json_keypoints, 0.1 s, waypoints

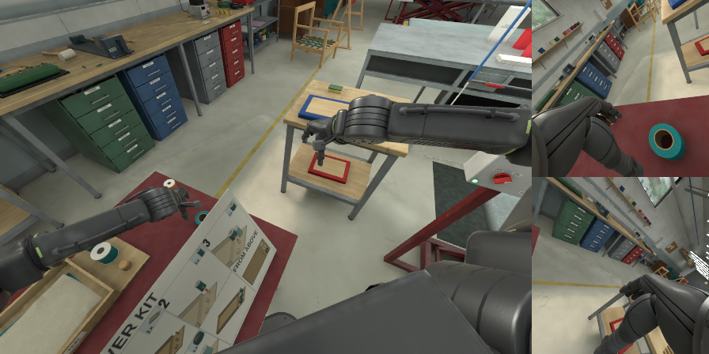R 473 -269 318, 14 0 -99, 99 0 14, 81, tips 13 -11 103, 18 86 105, 3 90 106, -10 90 102, -23 88 86. L 537 122 110, 2 1 -100, -100 4 -2, 72, tips 12 3 105, 18 -82 106, 4 -81 105, -11 -81 102, -23 -81 89. Base. Head -18 50. Camera 127 -25 679, 61 -20 -77, -31 -95 0
{"right": {"points": [455.7, -268.9, 436.8, 422.8, -269.4, 310.8, 522.4, -269.2, 325.1], "thumb": [12.9, -10.8, 103.2], "index": [17.9, 85.7, 105.3], "middle": [3.0, 89.7, 105.7], "ring": [-10.4, 90.3, 101.9], "little": [-23.3, 88.0, 85.6]}, "left": {"points": [535.5, 121.0, 230.4, 491.7, 123.9, 109.6, 583.3, 120.1, 111.1], "thumb": [12.1, 3.0, 104.6], "index": [18.0, -81.6, 105.6], "middle": [3.6, -81.0, 105.0], "ring": [-11.0, -81.4, 102.3], "little": [-23.1, -81.4, 89.2]}, "base": [0.0, 0.0, 0.000], "head": [-0.313, 0.872]}

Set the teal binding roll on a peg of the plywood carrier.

{"right": {"points": [455.6, -268.7, 436.7, 422.8, -269.1, 310.8, 522.4, -268.9, 325.0], "thumb": [13.2, -10.4, 103.2], "index": [18.0, 88.8, 104.1], "middle": [3.1, 89.9, 105.7], "ring": [-10.4, 89.9, 101.8], "little": [-23.2, 88.0, 85.7]}, "left": {"points": [540.6, 99.9, 230.4, 495.1, 104.1, 110.3, 586.6, 95.7, 110.5], "thumb": [12.2, 2.7, 104.6], "middle": [3.6, -79.8, 105.0], "ring": [-10.9, -81.0, 102.3], "little": [-23.2, -81.2, 89.2]}, "base": [0.0, -0.4, -0.001], "head": [-0.311, 0.873]}
